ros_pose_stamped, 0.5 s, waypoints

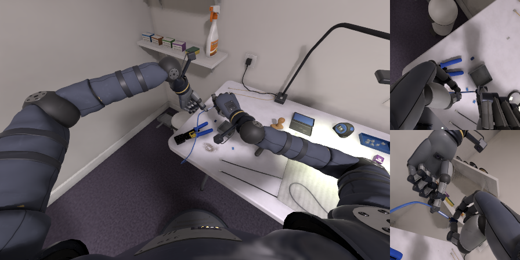R 556 -143 939, 74 7 -67, 61 35 71, 1, tips 19 35 107, 19 56 108, 7 45 63, -10 43 56, -22 42 51. L 538 -90 936, -32 -74 -59, -61 -31 73, 0, tips 14 -41 124, 17 -53 126, 7 -45 62, -10 -43 56, -22 -42 51. Base. Head -6 52. Camera 125 -7 1320, 62 -6 -78, -10 -100 0
right_pose: {position: {x: 0.5556, y: -0.1427, z: 0.9388}, orientation: {x: 0.507, y: 0.760, z: 0.259, w: 0.315}}
right_gripper: {position: 0.0010}
right_thumb: {thumb_x: 0.0185, thumb_y: 0.0348, thumb_z: 0.1069}
right_index: {index_x: 0.0191, index_y: 0.0561, index_z: 0.1079}
right_middle: {middle_x: 0.0066, middle_y: 0.0454, middle_z: 0.0627}
right_ring: {ring_x: -0.0103, ring_y: 0.0426, ring_z: 0.0559}
right_little: {little_x: -0.0223, little_y: 0.0417, little_z: 0.0509}
left_pose: {position: {x: 0.5380, y: -0.0901, z: 0.9358}, orientation: {x: 0.810, y: -0.373, z: 0.011, w: 0.453}}
left_gripper: {position: 0.0000}
left_thumb: {thumb_x: 0.0138, thumb_y: -0.0409, thumb_z: 0.1242}
left_index: {index_x: 0.0166, index_y: -0.0529, index_z: 0.1256}
left_middle: {middle_x: 0.0065, middle_y: -0.0455, middle_z: 0.0624}
left_ring: {ring_x: -0.0102, ring_y: -0.0430, ring_z: 0.0562}
left_little: {little_x: -0.0222, little_y: -0.0420, little_z: 0.0509}
base: {forward: 0.0000, left: 0.0000, turn_left: 0.000}
head: {pan: -0.099, tilt: 0.901}

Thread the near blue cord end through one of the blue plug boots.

right_pose: {position: {x: 0.5534, y: -0.1357, z: 0.9376}, orientation: {x: 0.507, y: 0.760, z: 0.258, w: 0.314}}
right_gripper: {position: 0.0002}
right_thumb: {thumb_x: 0.0192, thumb_y: 0.0410, thumb_z: 0.1043}
right_index: {index_x: 0.0201, index_y: 0.0496, index_z: 0.1041}
right_middle: {middle_x: 0.0066, middle_y: 0.0454, middle_z: 0.0626}
right_ring: {ring_x: -0.0104, ring_y: 0.0428, ring_z: 0.0557}
right_little: {little_x: -0.0216, little_y: 0.0418, little_z: 0.0517}
left_thumb: {thumb_x: 0.0165, thumb_y: -0.0519, thumb_z: 0.1203}
left_index: {index_x: 0.0181, index_y: -0.0417, index_z: 0.1213}
left_middle: {middle_x: 0.0065, middle_y: -0.0455, middle_z: 0.0623}
left_ring: {ring_x: -0.0103, ring_y: -0.0432, ring_z: 0.0560}
left_little: {little_x: -0.0219, little_y: -0.0420, little_z: 0.0508}
base: {forward: 0.0001, left: 0.0000, turn_left: 0.000}
